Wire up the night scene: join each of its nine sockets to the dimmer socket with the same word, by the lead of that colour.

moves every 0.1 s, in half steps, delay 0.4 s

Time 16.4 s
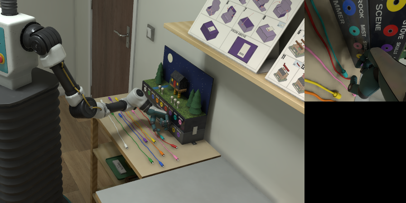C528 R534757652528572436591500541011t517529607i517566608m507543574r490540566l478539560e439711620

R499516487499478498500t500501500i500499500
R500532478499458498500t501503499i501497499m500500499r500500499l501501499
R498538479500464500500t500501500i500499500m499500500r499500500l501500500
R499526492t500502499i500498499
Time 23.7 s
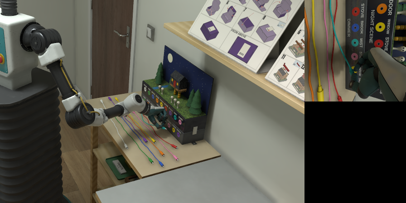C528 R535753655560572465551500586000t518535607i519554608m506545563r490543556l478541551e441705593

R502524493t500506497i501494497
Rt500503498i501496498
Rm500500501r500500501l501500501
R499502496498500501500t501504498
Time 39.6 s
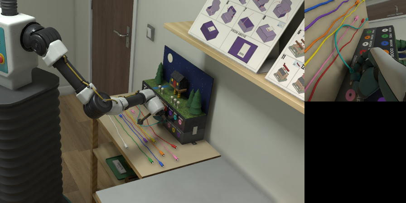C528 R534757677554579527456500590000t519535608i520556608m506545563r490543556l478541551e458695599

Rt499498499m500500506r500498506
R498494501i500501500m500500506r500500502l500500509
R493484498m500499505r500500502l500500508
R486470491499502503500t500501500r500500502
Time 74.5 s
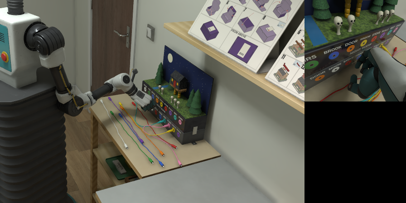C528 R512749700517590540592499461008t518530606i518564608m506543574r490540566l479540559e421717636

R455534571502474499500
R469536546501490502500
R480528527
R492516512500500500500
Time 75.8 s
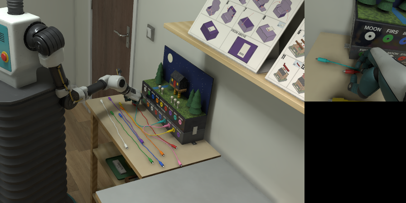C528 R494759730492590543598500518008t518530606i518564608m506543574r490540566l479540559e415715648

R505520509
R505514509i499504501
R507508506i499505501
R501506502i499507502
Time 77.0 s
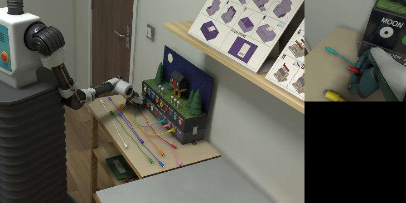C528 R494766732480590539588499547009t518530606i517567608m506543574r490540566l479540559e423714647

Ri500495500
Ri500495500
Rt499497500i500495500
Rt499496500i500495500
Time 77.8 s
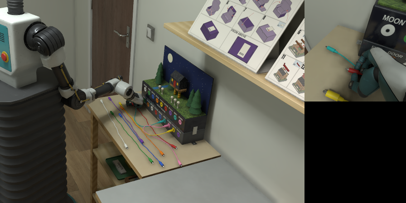C528 R494767732480590539588499547002t518534606i518560608m506543574r490540566l479540559e423713647

Ri501495499
Ri500498499
Rt500505499i501496498m500501500r500500499
Rt501510497i502493496m500500497r500500497l500500498
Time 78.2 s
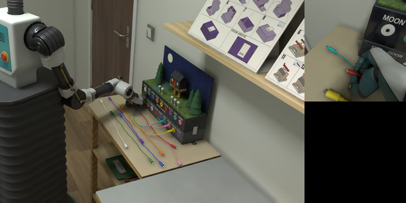C528 R494767732480590539588500547004t518530606i519555608m506543574r490540566l479540559e423713647

Rt501512495i502489494
Rt500512494i501488493m500500497r500500497l501500497
Rt500512493i500487492m500500497r500500497
Rt501512493i502486491m501500497l501501498
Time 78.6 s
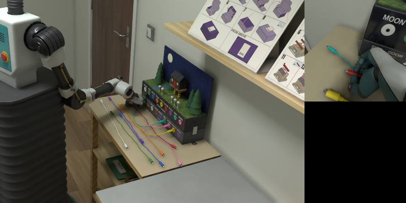C528 R493767732480590539588500547002t518530606i519553607m506543574r490540566l479540559e423713647

Rm501500497r500500497l500500498
hold
Rt501512493m500500497r500501497l500500498
R500492494
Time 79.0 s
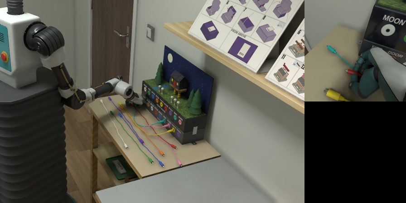C528 R493766732480590539588500547000t518533607i520554609m506543570r490540562l479540556e423713647

R502472489m500500497r500501498l500501498
R505450481500516500500
R511432472500540500500t500509495i502489493m500501498r500501498l500501498
R512436463498558501500t500505497i502491495
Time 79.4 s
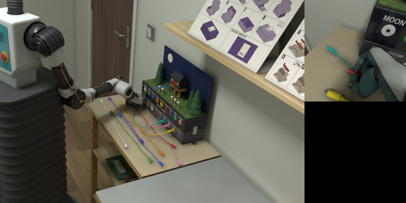C528 R493766732480590539588500547000t518533607i519554609m507543566r490540559l479540554e423713647

R514444458498564501500t500507496i501490494m500502499r500501499l500501499
R517462455496564501500t500508495i500489493r500501499
R519474454498564501500t501509495i502488493
R521484453497564499500t501510494i502487491
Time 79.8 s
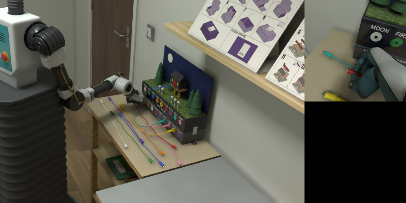C528 R495759728484590541593500537000t518534607i519554609m507544563r490542557l478541552e421715645

R520490452496564500500t501512493i502486490
R520494452496562501500i503485490
R520496452498562501500
R522498451498564501500
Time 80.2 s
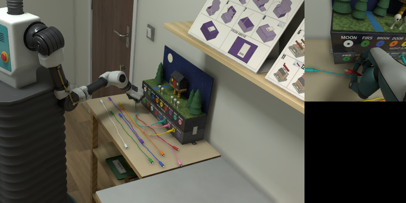C528 R499751720501590543600501494001t518534607i520554610m507545562r490543555l478542550e415715646

R521498449496564500500t500509495i502488493
R527502447496564500500t500507496i502490494
R531508447496562501500t500509495i502488492
R537520456498552501500t500507496i501490493
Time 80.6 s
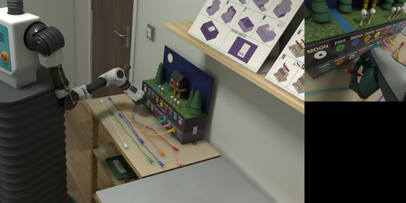C528 R504750710518591537588501453001t518534607i519554610m507546562r490543555l478542550e415715648

R540532470498536501500t500506496i500491494
R535538484500520500500
R525530497500508500500
R511518502t502507496i499490494
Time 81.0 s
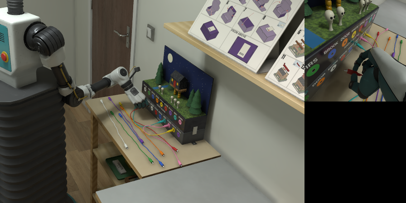C528 R510751699531592524561500420001t518533607i521554610m507546562r490543555l478542550e422712652

R503506503t501506496i499491494
hold
Rt502506496
hold
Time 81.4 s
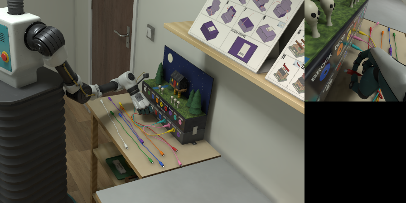C528 R517758695535592518546500411001t517533607i521554610m507546562r490543555l478542550e430709654

hold
hold
hold
R497496499
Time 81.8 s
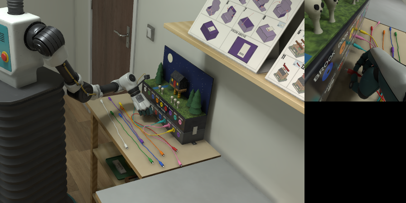C528 R518760695535592518546500411001t517533607i519554610m507546562r490543555l478542550e431708655

hold
hold
R500496500501496497500
R506496500501492497500
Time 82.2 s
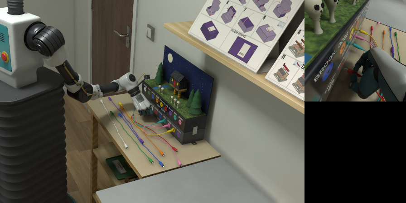C528 R518760695535592518546500411001t518533607i519554610m507546562r490543555l478542550e431708655

R508496499501492497500
R509496501t499506496
R506496504
R506496504
R503496503
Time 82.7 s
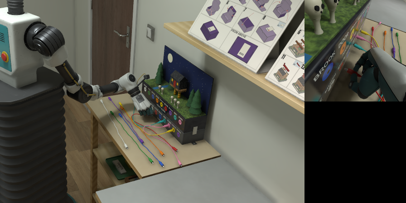C528 R518759695535592519548500412001t518533607i519554610m507546562r490543555l478542550e430709654

R503496501
R501494502
R501492502
hold
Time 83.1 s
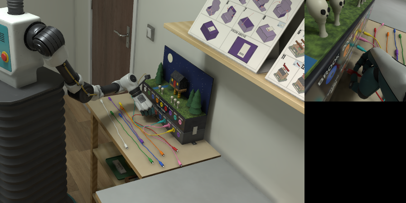C528 R520759695535592520550500413001t518533607i519554610m507546562r490543555l478542550e432708654

R501494502
R501494502i502490494
hold
Rt500507496i502489493
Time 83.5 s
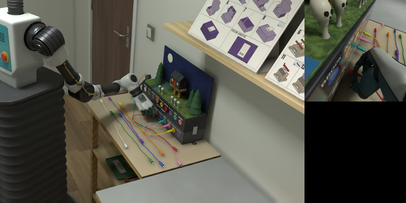C528 R521759696535592520550500413001t517533607i519554610m507546562r490543555l478542550e432708655

Rt501508495i503488492
Rt501510494i502487491
Rt502511493i502485490r499500500
R498496501500504500500t503519488i505479483m500499501r500500501l501499501
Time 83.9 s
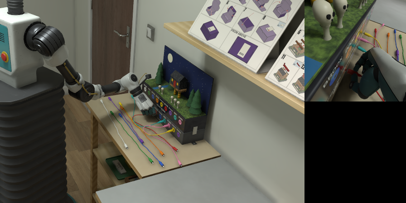C528 R521759696535592520550500413001t517533607i519554610m507546562r490543555l478542550e432707655

R499496503500508500500t505527480i507473474r500500501
R500496504500508500500t505529477i508471471
Rl500501500
R505494507i508470470
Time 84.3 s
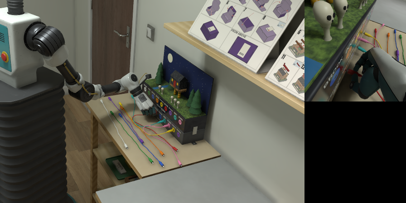C528 R521759696535591520550500413001t516534607i518554610m507546562r490543555l478542550e433707655

R507492508
R511492511
R511492511t506526479i508469469m500501499r500501499
R511490511501500497500
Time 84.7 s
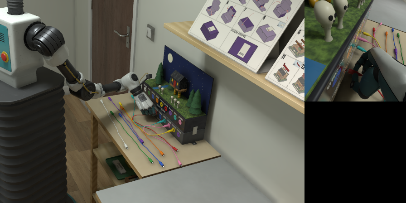C528 R521759696536592518546500411000t515535606i518555610m507545563r490543556l478541551e433706657

R510490509
R510490509
R510490509
hold
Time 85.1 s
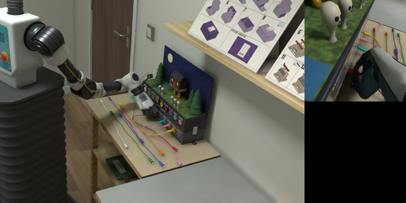C528 R522759697535592518546500411000t515537606i518556610m507545563r490543556l478542551e435705658

hold
hold
R505492507
R505492509
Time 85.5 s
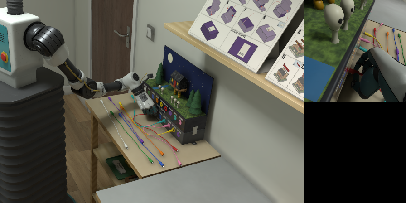C528 R523759698536592518545500411000t515537606i518556609m507546562r490543556l478542551e435704659

hold
hold
R499494503500500500500
R493496498t505520486i506474479
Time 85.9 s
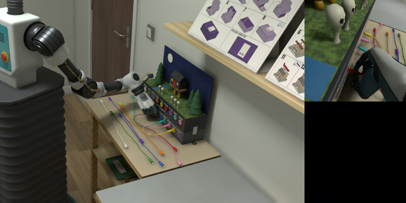C528 R523759698536592518545500411000t515537606i518556609m507546562r490543556l478542551e435704659

R492496497t501508496i502489494
Rt500499500i500501500
Rt499497500i500504500
Rt499495499i499506499
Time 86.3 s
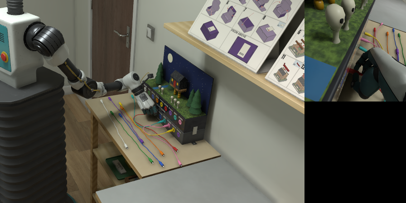C528 R523759698536592518545500411000t515537606i518556610m507546562r490543556l478542551e435704659

Rt501492501i499508498m500499505r500498503l501498503
Rt502497500i500505499m500499506r500496505l500499503
Ri500502499m499500506r500499505l500499504
R497492499t501502500i500499500m499500506r500499503l500499502
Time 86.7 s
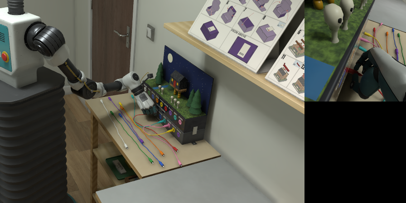C528 R522759697536592518545500411003t515534606i518559610m507546562r490543556l478542551e435705658

R489474494m500499505r500500502l500500502
R480456486500496500500t501499500i500501500m500499504r500500502l501498503
R471448475500482500500r500500502
R467448464500464500500t500498500r500500502l501499503
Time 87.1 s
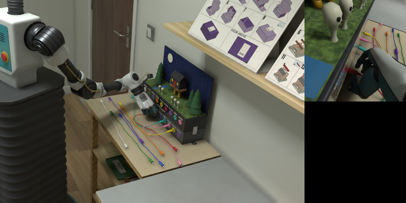C528 R522759697536592518545500411010t517529606i518564608m506545569r490541561l478541555e434705658

R464454456502454499500m500500501r500500502
R467462455502452499500r500500502
R469472454501456497500
R475480463501466497500
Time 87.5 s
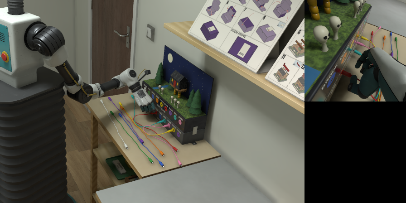C528 R519751694534592521552500414010t518529606i518565608m506544574r490540563l479539558e431709654

R478486472502478499500
R488490485500490500500
hold
hold
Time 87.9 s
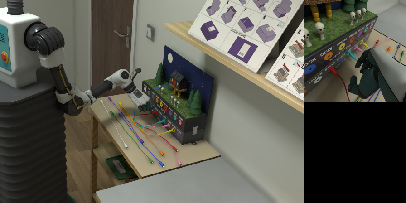C528 R512745686527591531576500435011t517528606i518565608m506543574r490540566l479539560e422717636

R499498503500500500500
R498498501
B500501502
B499505511
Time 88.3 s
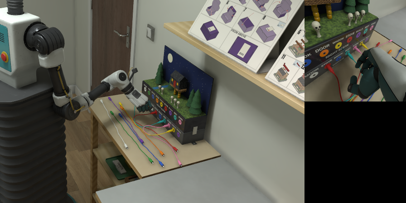C528 R510744683524591533580500440011t517528606i518565608m506543574r490540566l479539560e420718629

B496511527
B494518545
B492523558
B491526564
B491526565
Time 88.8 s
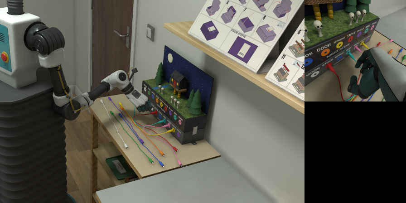C528 R509744685524591534581501441011t517528606i518565608m506543574r490540566l479539560e419718630

B492523558
B493518547
B496512531
hold
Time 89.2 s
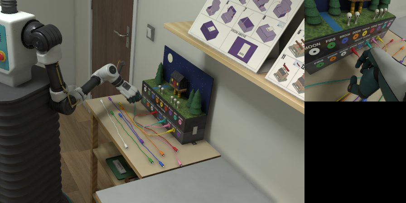C528 R492744710518591537589501454011t517528606i518565608m506543574r490540566l479539560e412718641

hold
hold
hold
hold
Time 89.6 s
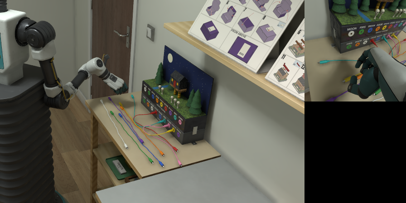C528 R473744729513591539595500467011t517528606i518565608m506543574r490540566l479539560e405718650

hold
hold
hold
hold
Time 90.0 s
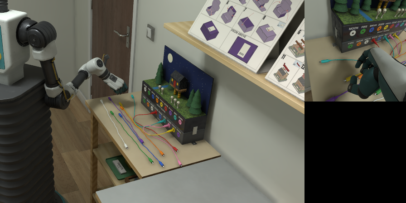C528 R474744729513591539595501468011t517528606i518565608m506543574r490540566l479539560e405718650

R505508490500494500500
R507518478500486500500
R510526470502468499500
R514526469502450499500
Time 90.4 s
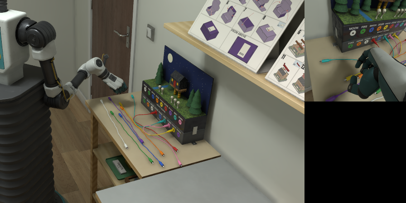C528 R473744729513591539595501468011t517528606i518565608m506543574r490540566l479539560e404718650

R514524471502438499500
R513522473502436499500
R511522474504436500500
R510524475503438501500
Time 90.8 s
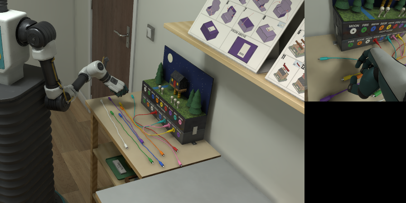C528 R475747726509591541597501477011t517528606i518565608m506543574r490540566l479539560e407719643

R510522477502446499500
R510520481502456499500
R510518481502472499500
R509516484500486500500
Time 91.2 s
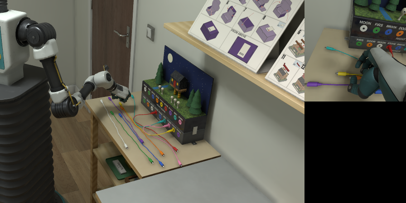C528 R477753720491590542598500520011t517528606i518565608m506543574r490540566l479539560e420714623

R504510488500496500500
R500502496
hold
hold
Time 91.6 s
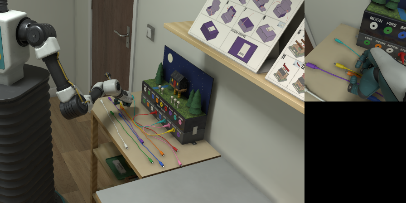C528 R479757716479590538587500549011t517528606i518565608m506543574r490540566l479539560e431706613

hold
hold
R500498504
hold
R500498504
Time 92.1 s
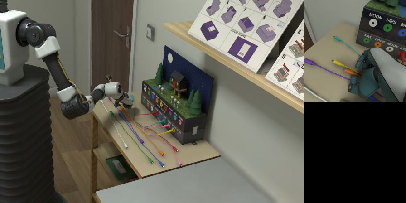C528 R479759714478590538586500550011t517528606i518565608m506543574r490540566l479539560e432705612

hold
hold
hold
R500508511
R501522519497502499500
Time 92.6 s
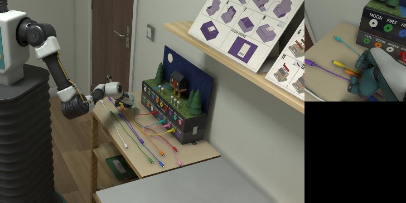C528 R480759715478590538586500550011t517528606i518565608m506543574r490540566l479539560e432706613

R500532522
R499534515497502499500
R498526507
R499518503
R500508500
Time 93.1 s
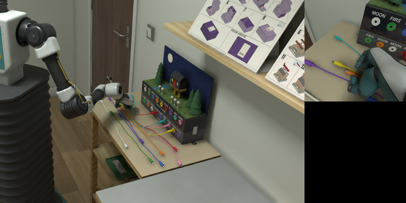C528 R480762717479590537587500550011t517528606i518565608m506543574r490540566l479539560e430707616

hold
hold
Rt499505501i500495500
hold
